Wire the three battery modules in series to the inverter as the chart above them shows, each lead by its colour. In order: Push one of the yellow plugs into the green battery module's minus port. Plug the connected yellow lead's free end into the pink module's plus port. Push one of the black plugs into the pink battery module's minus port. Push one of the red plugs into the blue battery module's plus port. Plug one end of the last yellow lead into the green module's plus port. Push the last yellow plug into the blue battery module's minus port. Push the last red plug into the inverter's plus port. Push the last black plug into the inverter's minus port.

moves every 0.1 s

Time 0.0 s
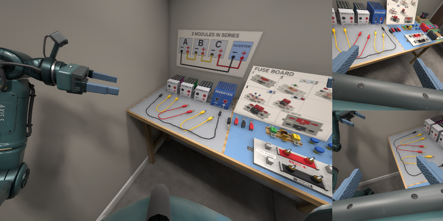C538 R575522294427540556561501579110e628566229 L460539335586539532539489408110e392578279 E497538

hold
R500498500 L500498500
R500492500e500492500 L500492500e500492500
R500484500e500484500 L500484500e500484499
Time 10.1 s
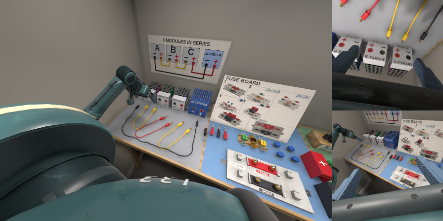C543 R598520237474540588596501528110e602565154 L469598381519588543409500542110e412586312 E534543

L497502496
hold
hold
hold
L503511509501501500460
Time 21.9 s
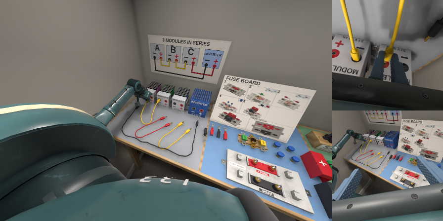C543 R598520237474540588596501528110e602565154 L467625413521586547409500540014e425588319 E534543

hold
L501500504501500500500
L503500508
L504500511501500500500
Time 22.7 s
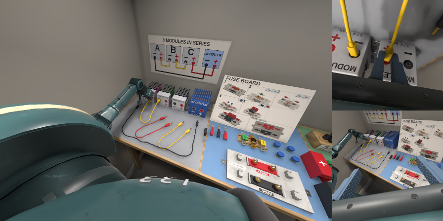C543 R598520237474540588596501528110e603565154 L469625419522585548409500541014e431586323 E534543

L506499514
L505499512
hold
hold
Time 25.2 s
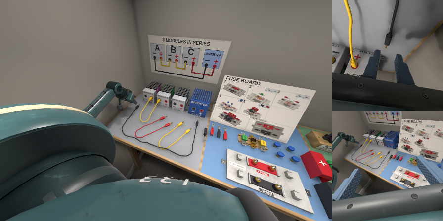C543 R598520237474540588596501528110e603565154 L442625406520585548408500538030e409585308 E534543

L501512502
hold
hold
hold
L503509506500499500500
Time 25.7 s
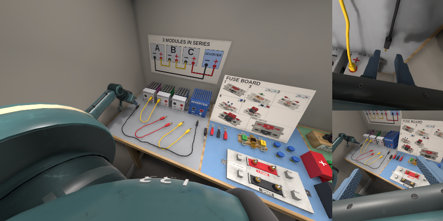C543 R598520237474540588596501528110e603565154 L442627406520585548408500538030e410586308 E534543

L506518510
L506521510
L504518507
L502515504
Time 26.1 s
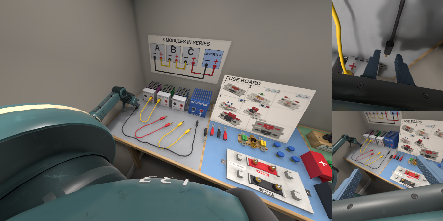C543 R598520237474540588596501528110e602564154 L444634410519585548407500537030e415588311 E534543

L502514503
L501508502
hold
hold
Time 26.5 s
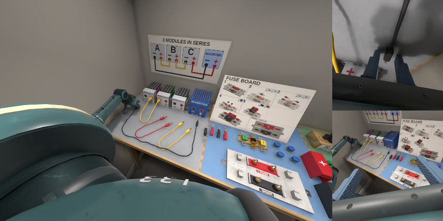C543 R598520237474540588596501528110e603565154 L444638411519585548407500537030e416589311 E534543

L499500500
L500500500500500500470
L500500500
hold
hold
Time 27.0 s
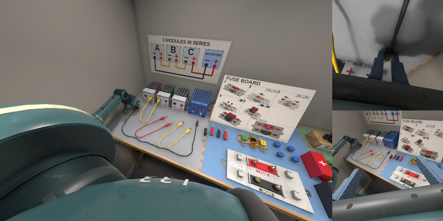C543 R598520237474540588596501528110e603564154 L444638411519585548407500537015e416589311 E534543

hold
hold
L500498500
L502486501
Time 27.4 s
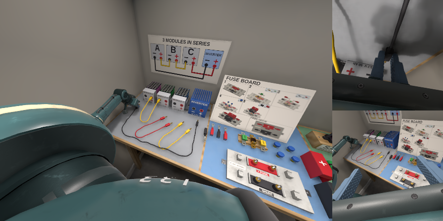C543 R598520237474540588596501528110e603565154 L444637411519585548407500537014e416589311 E534543

L507474503
L518469508500502500500
L527474512499503500500
L524483515499502500500
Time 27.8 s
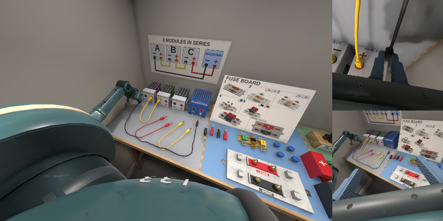C543 R598520237474540588596501528110e602565154 L452626415520586547408500540014e418586316 E534543

L516493515500501500500
L507498509
hold
hold
hold
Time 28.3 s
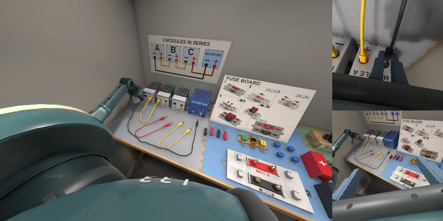C543 R598520237474540588596501528110e603565154 L455625418521586547408500540014e423585320 E534543

L501500504
L503500509
L505500511
L505500511501500500500
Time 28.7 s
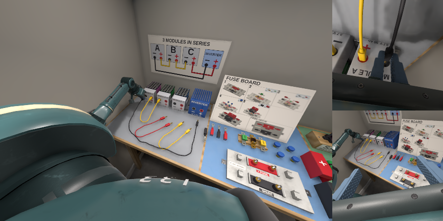C543 R598520237474540588596501528110e602564154 L456625421521586547408500540014e425584323 E534543

L505499512
L507499513502501499500
L507499515503500498500
L507499514503500498500
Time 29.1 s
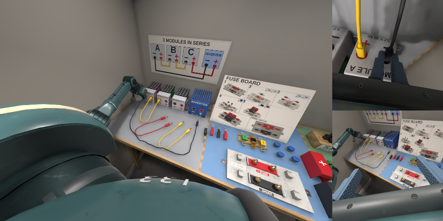C543 R598520237474539588596501528110e603565154 L458625425521585548408500540014e430583326 E534543

L506499513
L505499509
hold
hold
L505499511
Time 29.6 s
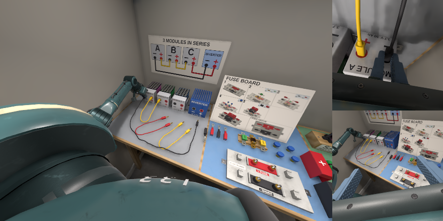C543 R598520237474539588596501528110e603565155 L458625426521585547408500540014e431582327 E534543

L506499513504500498500
hold
hold
hold
L503499506502500499500
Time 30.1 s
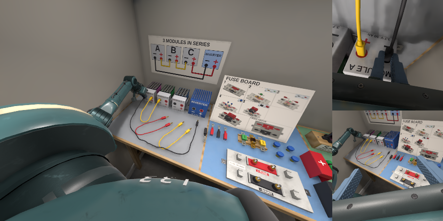C543 R598520237474539588596501528110e603565155 L458625426521585547408500540014e432582328 E534543

L501499500501500500500
L501499499
L501499499
hold
hold
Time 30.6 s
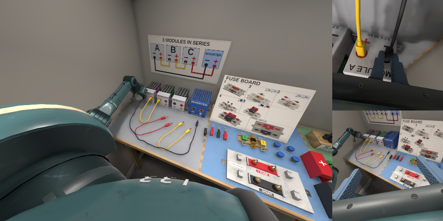C543 R598520237474540588596501528110e603564154 L458625425521585548408500540014e430582326 E534543

L501499499500501500516
hold
hold
hold
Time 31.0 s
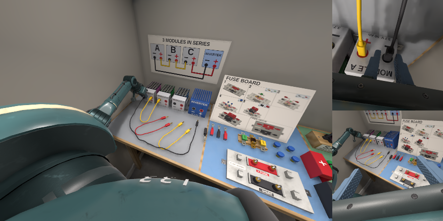C543 R598520237474540588596501528110e602564154 L458625425521585548409500541030e430582326 E534543

L500499499
L500490492500501500500
L501482484500504500500
L508486475500510500500
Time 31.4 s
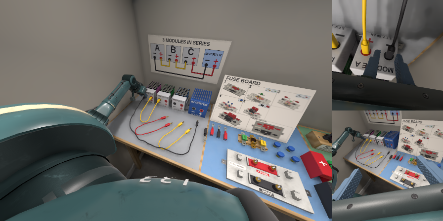C543 R598520237474540588596501528110e602564154 L458621422522585547410499543030e426583324 E534543

L518495470499515500500
L524500467499518500500
L524499468500519500500
L524500467500519500500
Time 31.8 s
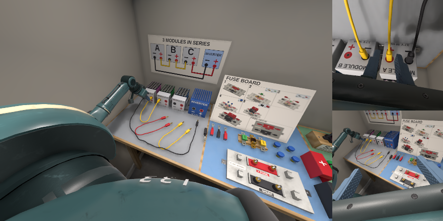C543 R598520237474540588596501528110e602565154 L467619408532586540423500563030e420585318 E534543

L524501467499519500500
L524501466499519501500
L524501467500519501500
L523500467500519500500
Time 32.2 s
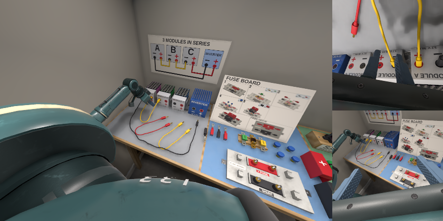C543 R598520237474540588596501528110e603564154 L477620394541586529443499582030e417587315 E534543

L523501467499519500500
L523505469499518501500
L522511473500516501500
L516517484500510500500
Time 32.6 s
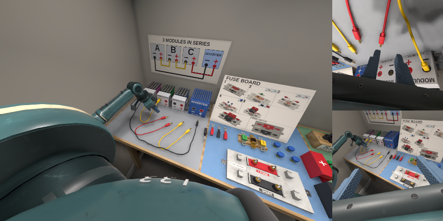C543 R598520237474540588596501528110e603565154 L485621383546587518464500593030e416588313 E534543

L510518495
L504513500
hold
hold
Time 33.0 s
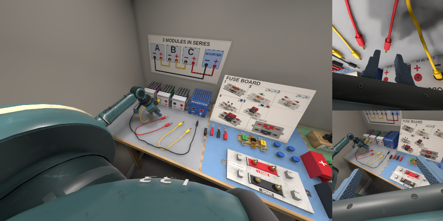C543 R598520237474540588596501528110e603564154 L489627380548586516469500595030e418590312 E534543

hold
L506507502500498500500
L511514503500495500500
L512516503500495500500
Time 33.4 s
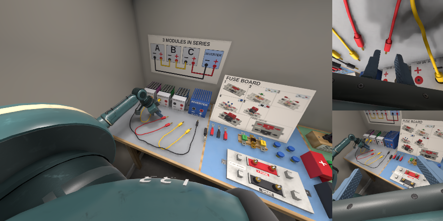C543 R598520237474540588596501528110e603565154 L491630380547587517466500594030e420591312 E534543

L509514503500496500500
L506513502
L503512501
hold
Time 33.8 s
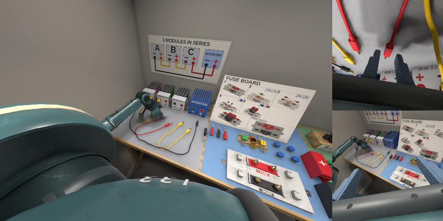C543 R598520237474540588596501528110e603564154 L494636381547587519463500593030e423593312 E534543

L500503500
L500500500
hold
L500500500
L503504501
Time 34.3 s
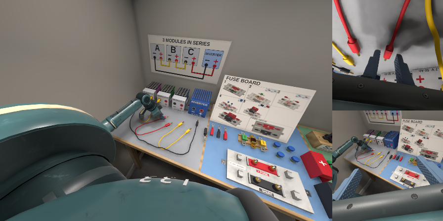C543 R598520237474540588596501528110e603564154 L494636381546587519463500593030e423594311 E534543

L506508502500500500470
L505507502
hold
hold
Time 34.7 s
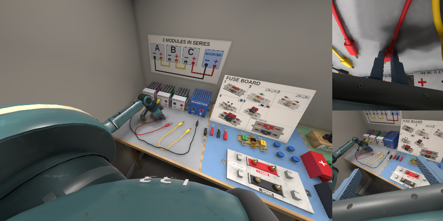C543 R598520237474540588596501528110e603564154 L495639382546587519463500593014e425594312 E534543

L500498500
L502486500500498500500e502500501
L505474501500495500500
L513476502500489500500
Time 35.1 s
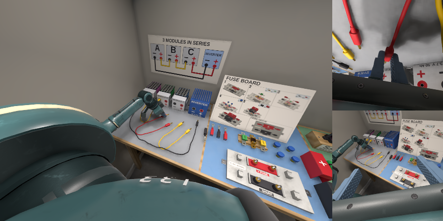C543 R598520237474540588596501528110e603565154 L497632382545587521458500591014e426594312 E534543

L519485503500483500500
L523492503499480500500
L522493504500480499500
L522494503500480500500
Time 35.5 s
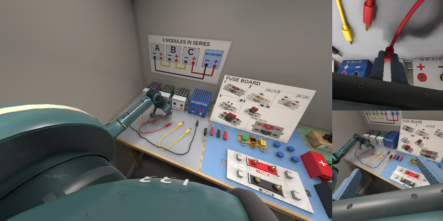C543 R598520237474540588596501528110e602565154 L505629383539587531437500578014e433597313 E534543

L522495503500480500500
L522494503500480500500
L522495502500481499500
L520494502500482499500
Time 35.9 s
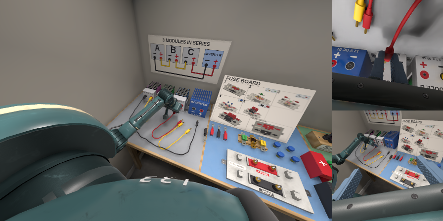C543 R598520237474540588596501528110e602565154 L515626385527586542416500554014e446599314 E534543

L518495503499483500500
L515496508500488500500
L512499511500494500500
L506500509500498500500
